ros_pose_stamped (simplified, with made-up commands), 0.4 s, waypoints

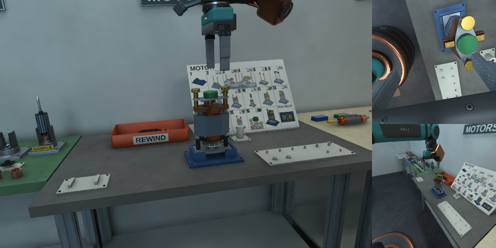R 624 23 282, 0 0 -100, 95 -31 0, 110. Base. Camera 110 379 313, 86 -43 -28, -47 -88 -6
pose: {position: {x: 0.6244, y: 0.0228, z: 0.2819}, orientation: {x: 0.810, y: 0.586, z: 0.000, w: 0.001}}
gripper: {position: 0.1100}
base: {forward: 0.0000, left: 0.0000, turn_left: 0.000}

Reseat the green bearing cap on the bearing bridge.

finished: true
